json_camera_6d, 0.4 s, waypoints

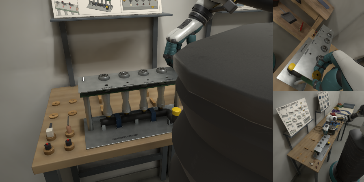R 138 -85 627, 3 90 44, -96 14 -23, 18, tips 13 31 123, 24 64 125, 7 63 125, -10 40 63, -21 39 57. Base. Camera 393, -2 -90 -44
{"arm": {"position": [0.138, -0.085, 0.627], "rotation": [0.269, 0.413, -0.870, -0.963, 0.143, -0.229], "gripper": 0.018, "thumb": [0.013, 0.031, 0.123], "index": [0.024, 0.064, 0.125], "middle": [0.007, 0.063, 0.125], "ring": [-0.010, 0.040, 0.063], "little": [-0.021, 0.039, 0.057]}, "base": [0.000, 0.000, 0.000]}

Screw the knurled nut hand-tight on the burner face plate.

{"arm": {"position": [0.137, -0.085, 0.625], "rotation": [-0.504, 0.388, -0.772, -0.864, -0.206, 0.460], "gripper": 0.003, "thumb": [0.017, 0.047, 0.118], "index": [0.022, 0.055, 0.122], "middle": [0.006, 0.056, 0.122], "ring": [-0.010, 0.040, 0.059], "little": [-0.021, 0.040, 0.054]}, "base": [0.000, 0.000, 0.000]}
